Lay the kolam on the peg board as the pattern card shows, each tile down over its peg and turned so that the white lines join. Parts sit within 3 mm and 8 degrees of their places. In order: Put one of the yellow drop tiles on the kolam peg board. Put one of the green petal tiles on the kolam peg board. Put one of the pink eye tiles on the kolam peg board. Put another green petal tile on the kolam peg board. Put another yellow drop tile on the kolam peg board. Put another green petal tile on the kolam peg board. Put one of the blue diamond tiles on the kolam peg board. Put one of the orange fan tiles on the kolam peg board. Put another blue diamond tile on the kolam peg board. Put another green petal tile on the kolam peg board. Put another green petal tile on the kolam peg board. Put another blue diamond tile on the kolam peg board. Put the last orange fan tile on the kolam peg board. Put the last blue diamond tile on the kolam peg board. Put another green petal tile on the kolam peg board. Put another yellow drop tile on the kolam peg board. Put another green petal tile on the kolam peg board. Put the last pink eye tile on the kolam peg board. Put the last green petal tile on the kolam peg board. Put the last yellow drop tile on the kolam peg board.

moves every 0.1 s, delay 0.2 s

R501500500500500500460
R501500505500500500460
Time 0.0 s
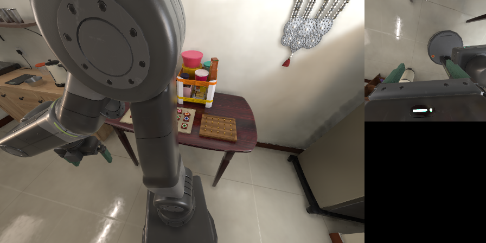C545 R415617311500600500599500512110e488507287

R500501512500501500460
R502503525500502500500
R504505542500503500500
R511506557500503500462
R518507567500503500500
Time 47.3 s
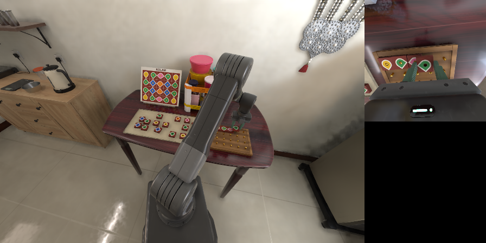C545 R594669400499600501598501478043e542548355

hold
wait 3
R498499499
hold
R498499500
hold
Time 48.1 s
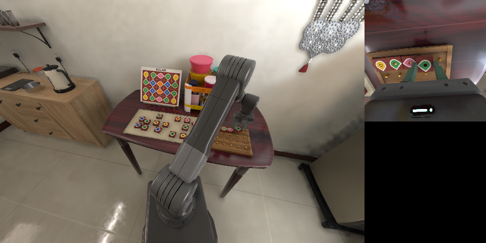C545 R597670400500600500598500478043e544549355

R499499499
hold
R499500499
R499502499
R499504499
R500505499
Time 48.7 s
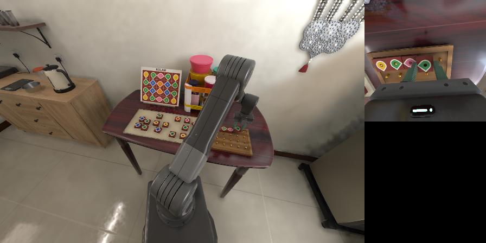C545 R596670400500600500598500478043e544549355

R500505499
R499504499
R498504499
R498504499
R499502499
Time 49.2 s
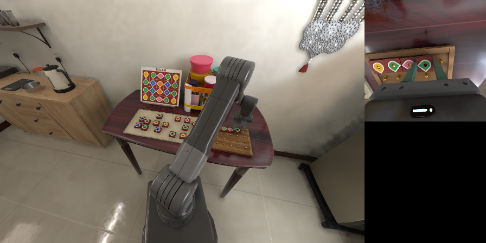C545 R596673400500600500598500478043e544550356

hold
hold
R499499499500500500515
R499499499500500500511
hold
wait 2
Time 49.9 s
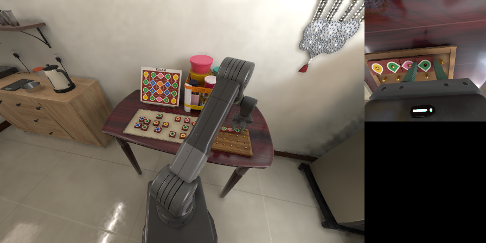C545 R596674400500600500598500478046e544551357

R500499499
hold
hold
R499497499
R498491500
R494484500500501500500
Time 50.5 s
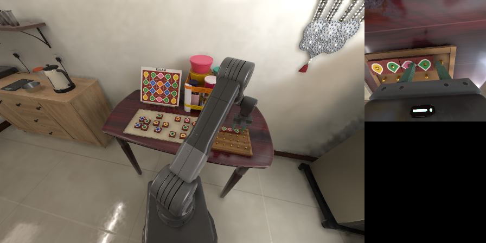C545 R596674400500600500598500478054e545551357

R481482502500505500500
R467484504500510500500
R452489506500514500500
R443492508500517500500
R439495509500519500500
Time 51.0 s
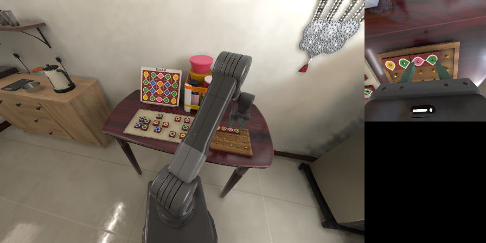C545 R588667401500600500596500471054e538545355

R438498508500519500500
R438500508500519500500
R438499509500519501500
R438499509500519501500
R438499509500518500500
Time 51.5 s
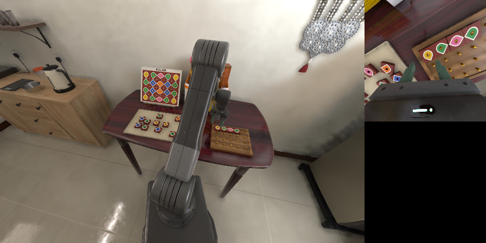C545 R556665406501600500580499440054e520537357

R438499508500518500500
R438499508501519501500
R438499509501519501500
R438499509500519501500
R438499509500519500500
